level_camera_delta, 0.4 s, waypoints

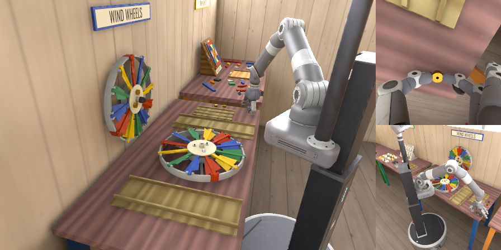R 432 717 1603, 0 100 3, 0 -3 100, 20, tips 0 -25 157, 30 112 167, 0 19 160, -30 112 167. Base. Camera 1520, 1 46 89, 100 -2 0

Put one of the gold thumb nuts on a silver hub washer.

R500485499500499500485t500506498i500488507m500491496r500487508 B500500500
